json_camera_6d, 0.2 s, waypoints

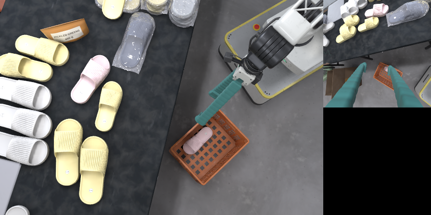R 189 -4 1191, -29 40 87, 46 -73 50, 114. Camera 2092, 0 -19 -98
{"arm": {"position": [0.189, -0.004, 1.191], "rotation": [-0.837, -0.546, -0.027, 0.464, -0.734, 0.496], "gripper": 0.114}}

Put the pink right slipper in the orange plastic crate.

{"arm": {"position": [0.149, -0.032, 1.159], "rotation": [-0.812, -0.584, -0.018, 0.507, -0.719, 0.476], "gripper": 0.114}}
